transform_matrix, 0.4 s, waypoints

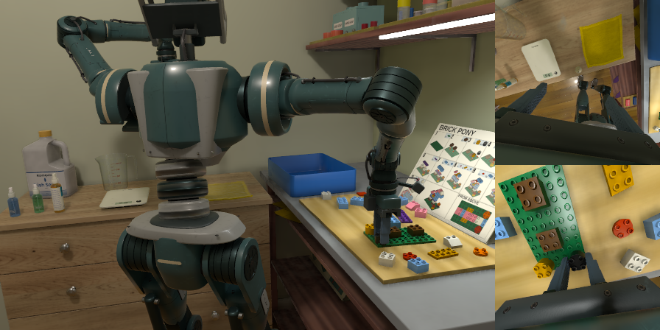R 125 -475 38, 2 0 -100, -92 -39 -2, 30. L 380 259 401, 0 0 -100, 0 -100 0, 110. Base. Camera -897 -471 465, 92 32 -23, 32 -95 -4
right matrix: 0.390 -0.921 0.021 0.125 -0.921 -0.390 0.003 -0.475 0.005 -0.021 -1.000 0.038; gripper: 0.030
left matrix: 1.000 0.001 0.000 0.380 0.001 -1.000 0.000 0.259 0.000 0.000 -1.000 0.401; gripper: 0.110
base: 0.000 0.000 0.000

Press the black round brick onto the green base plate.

right matrix: 0.398 -0.917 0.011 0.125 -0.917 -0.398 0.004 -0.475 0.001 -0.012 -1.000 0.038; gripper: 0.040
left matrix: 1.000 0.001 0.000 0.380 0.001 -1.000 0.000 0.260 0.000 0.000 -1.000 0.402
